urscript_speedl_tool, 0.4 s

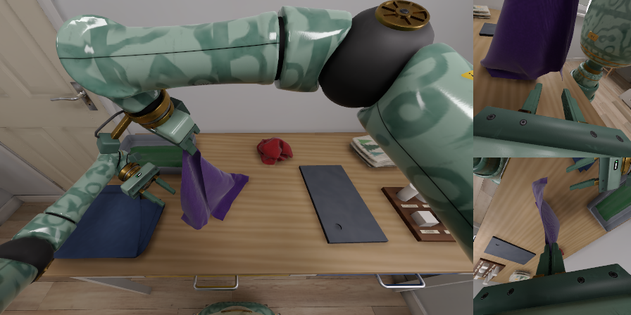R -109 257 278, 20 93 30, -83 0 56, 2. L -228 472 279, 82 42 -39, -43 0 -90, 39. Base. Head 0 46. Camera 598, 0 72 70, 100 0 0

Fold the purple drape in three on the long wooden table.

speedl(in_tool([0.000, 0.000, 0.000, 0.00, 0.00, 0.00]), a=5) # right
rq_move(250) # right
speedl(in_tool([0.017, 0.043, 0.076, 0.08, 0.03, -0.02]), a=5) # left
rq_move(164) # left
set_base([0.000, 0.000, 0.000])
set_head([0.00, 0.00])
